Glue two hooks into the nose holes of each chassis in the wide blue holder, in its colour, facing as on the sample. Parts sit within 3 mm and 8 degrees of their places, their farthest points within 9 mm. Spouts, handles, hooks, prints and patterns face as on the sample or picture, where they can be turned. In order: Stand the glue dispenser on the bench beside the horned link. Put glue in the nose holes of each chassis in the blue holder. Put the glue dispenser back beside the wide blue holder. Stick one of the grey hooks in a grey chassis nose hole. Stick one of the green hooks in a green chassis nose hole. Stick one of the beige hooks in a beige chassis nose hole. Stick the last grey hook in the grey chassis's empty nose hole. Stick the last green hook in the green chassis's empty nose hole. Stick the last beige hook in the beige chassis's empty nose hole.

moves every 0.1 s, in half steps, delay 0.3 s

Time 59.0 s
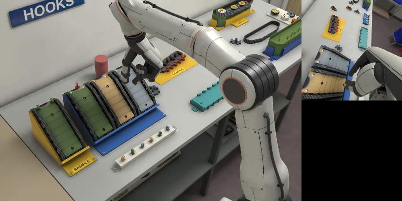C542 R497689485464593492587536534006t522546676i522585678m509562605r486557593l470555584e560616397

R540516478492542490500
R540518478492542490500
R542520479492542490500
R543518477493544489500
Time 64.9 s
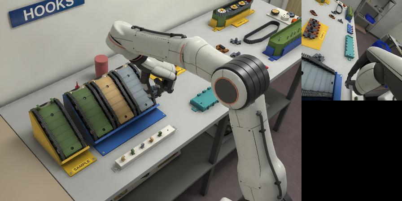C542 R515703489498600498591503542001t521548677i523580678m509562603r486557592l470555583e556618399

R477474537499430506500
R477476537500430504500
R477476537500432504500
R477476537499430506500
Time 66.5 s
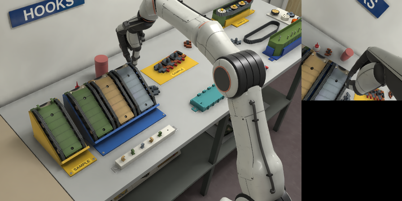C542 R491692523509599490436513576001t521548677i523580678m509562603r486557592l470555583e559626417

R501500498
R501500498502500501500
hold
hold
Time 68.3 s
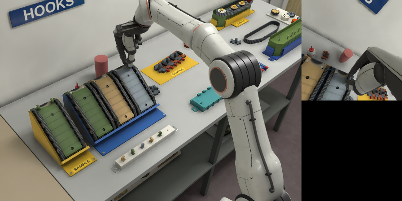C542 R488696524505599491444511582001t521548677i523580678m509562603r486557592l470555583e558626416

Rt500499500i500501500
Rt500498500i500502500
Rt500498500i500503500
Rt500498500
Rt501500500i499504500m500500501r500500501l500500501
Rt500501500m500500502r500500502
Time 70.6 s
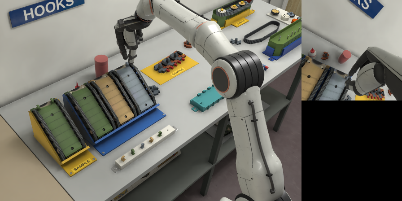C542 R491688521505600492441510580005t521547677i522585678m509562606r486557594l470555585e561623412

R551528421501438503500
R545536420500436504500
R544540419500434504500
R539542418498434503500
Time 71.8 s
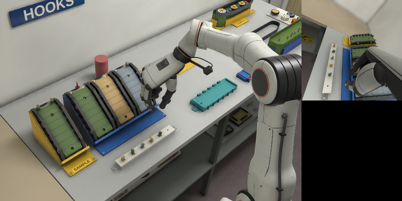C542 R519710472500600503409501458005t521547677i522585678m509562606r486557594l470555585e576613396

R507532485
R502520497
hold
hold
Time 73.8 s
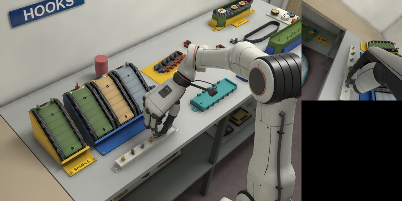C542 R521726462499600501415500447000t521551677i522583679m509562606r486557594l470555585e575613398

Rm500500498r500501498
hold
hold
R503494499
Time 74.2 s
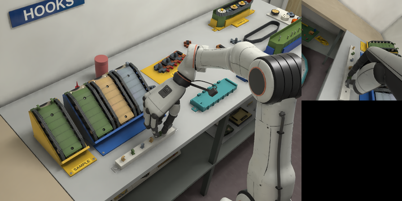C542 R521726462499600500415500447000t521550677i522582679m509562604r486557592l470556583e575613398

R500482500
R494462501501502498500
R486446503501508498500
R459438512501524498500
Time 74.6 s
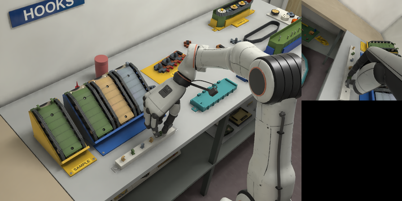C542 R522725462499600500415500447000t521550677i522582679m509562604r486558592l470555583e575613398

R432442521500542496500
R416446525500554496500
R413452526502558497500
R413456526504560498500
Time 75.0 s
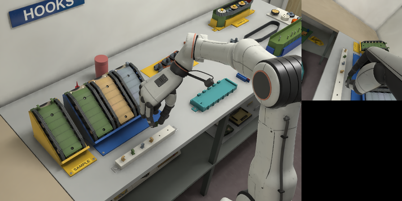C542 R515714464501600501409501458000t521550677i522582679m509562604r486558592l470555583e575612394

R416458525504558498500
R418460526504556498500
R421464524504552498500
R424464523504552498500
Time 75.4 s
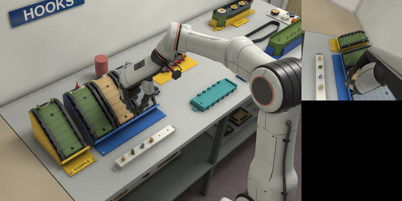C542 R495703471506600498400506505000t521550677i522582679m509562604r486558592l470555583e573611389

R421460524503552499500
R423464525503552499500
R419468532502554497500
R416474537502554497500
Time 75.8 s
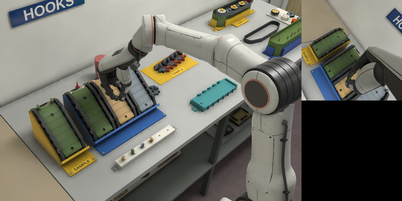C542 R478695476508600495410509543000t521550677i522582679m509562604r486558592l470555583e568612390

R424494542501540498500
R435512547501526498500
R457522542
R473518528503504502500
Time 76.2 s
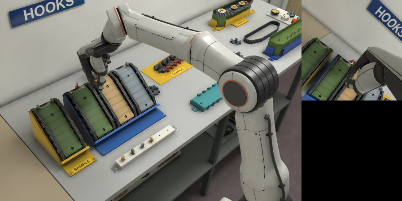C542 R461690483508599491432512572000t521550677i522582679m509562604r486558592l470555583e555617397

R490508513
hold
hold
hold
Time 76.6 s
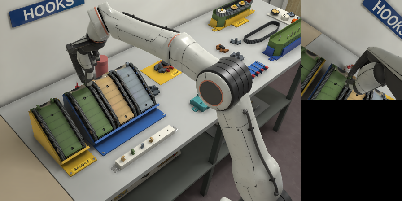C542 R454693490508599491437512576000t521550677i522582679m509562604r486558592l470555583e548623403

hold
hold
hold
R499502497503502507500
R499506494509504513500
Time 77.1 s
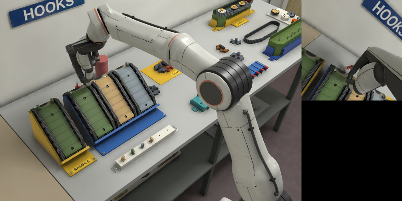C542 R453693490507599492436511576000t521550677i522582679m509562604r486558592l470555583e549623403

R501508494509504513500
R500508496508504510500
R501508498
R501506498
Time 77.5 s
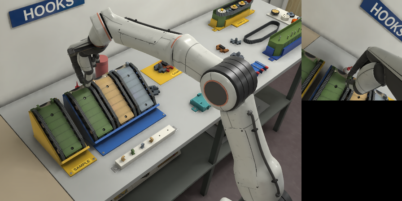C542 R453695489501600496438504578000t521550677i522582679m509562604r486558592l470555583e552620400

hold
hold
hold
Rt500501500i500499500
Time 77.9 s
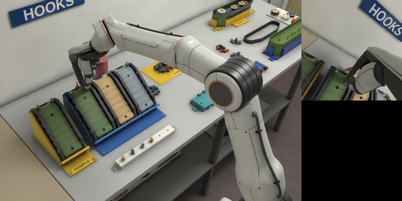C542 R452696489499600498438501579000t521550677i522582679m509562604r486558592l470555583e553619399

Rt500501500i500499500
Rt500499500i500501500
Rt500498500i500502500
Rt500497500i500503500
Rt500497500i499503500
Rt500499500i499504500m500500501r500500501l500500501
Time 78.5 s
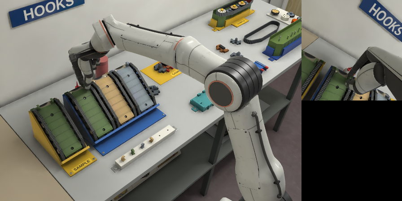C542 R452696489499600498438501579001t521549677i522582679m509562603r486558592l470555583e553619399

Ri500502499
Rm500500501r500499502l500500501
Rm500500501
Rl501500501
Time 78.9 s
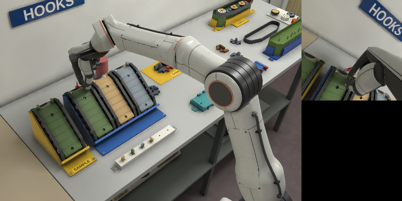C542 R452696489499600498438501579006t521546677i522586679m509562604r486558592l470555583e553619399

R499498502
hold
R499498502
R502496501
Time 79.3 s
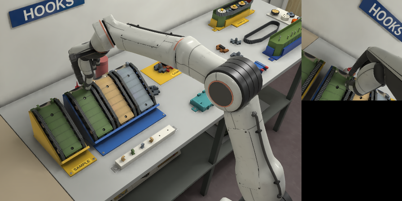C542 R452696490499600498438501579006t521547677i522586678m509562605r486557594l470555584e552619399

R503494499
hold
hold
hold
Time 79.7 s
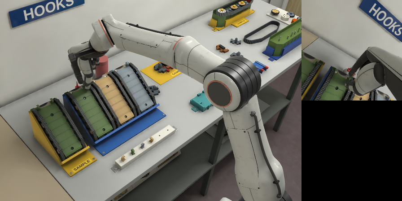C542 R452696490499600498438501579006t521547677i522586678m509562605r486557594l470555585e552619399

R503484499
R505470496
R518456483
R533456466
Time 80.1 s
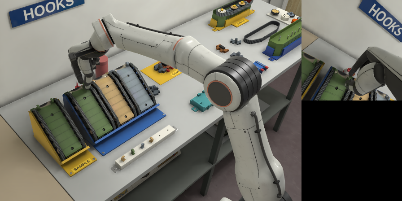C542 R452696490499600498438501579006t521547677i522586678m509562605r486557594l470555585e552619399

R552474447501498503500
R568502436502496501500
R579522438
R582530445502498501500
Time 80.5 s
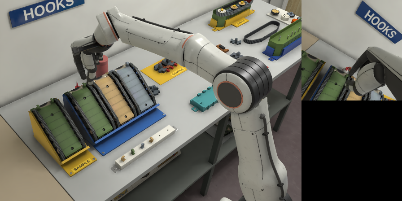C542 R458687483498600499438500578006t521547677i522586678m509562605r486557594l470555585e560614392

R585536451502496501500
R584538456501496498500
R586542460501496498500
R584542460
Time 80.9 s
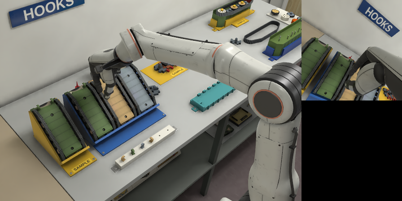C542 R473693472496600501436497577006t521547677i522586678m509562605r486557594l470555585e571610382

R585540461501496498500
R584540460501496498500
R586544460
R584544460500498500500
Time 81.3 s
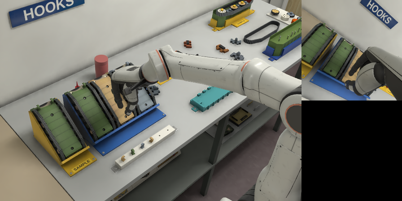C542 R494703463496600503434495575006t521547677i522586678m509562605r486557594l470555585e586608367

R571544466
R559544473499498497500
R536540485499498497500
R515532495
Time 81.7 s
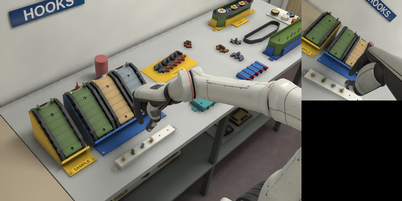C542 R511713454495600504433494574006t521547677i522586678m509562605r486557594l470555585e595610355

R502518501
R499506502
hold
hold
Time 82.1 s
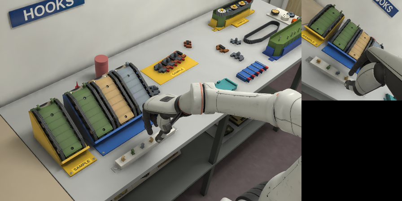C542 R515719452496600504432494573006t521547677i522586678m509562605r486557594l470555585e595610353

hold
hold
R499500502
hold
hold
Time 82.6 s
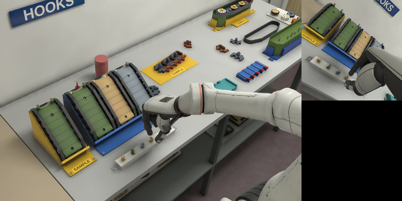C542 R515720452496600504432495573006t521547677i522586678m509562605r486557594l470555585e594610354

R500500500
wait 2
R498506503
R494514506
R494520506
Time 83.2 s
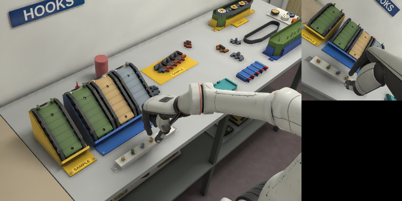C542 R515720453496600504432495573006t521547677i522586678m509562605r486557594l470555585e594610354

R497522505
R499518502
R500512500
R501506498
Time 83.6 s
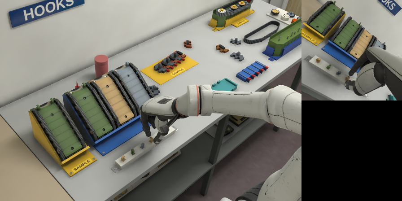C542 R514724454496600503432495573006t521547677i522586678m509562605r486557594l470555585e592609358

hold
hold
Rt501504499i500498500
R500500500t500507499i500496500
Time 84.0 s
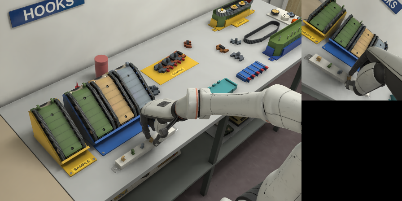C542 R514726454496600504432495573006t521547677i522586678m509562605r486557594l470555585e591609359

Rt500506500i500496500
Rt500499500i499500500
Rt500499500i500499500m500500499r500501499l500500499
Rm500500498r500501498
Rt500502500i500498500l500500498
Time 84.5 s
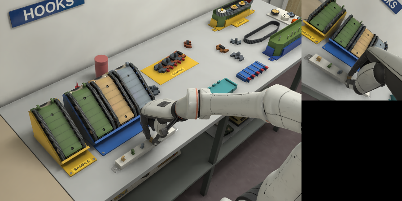C542 R514726454496600504432495573000t521551677i522584678m509562605r486557594l470555585e591609359

hold
Ri500498499m500500499
R500498500
R500490500t500502499
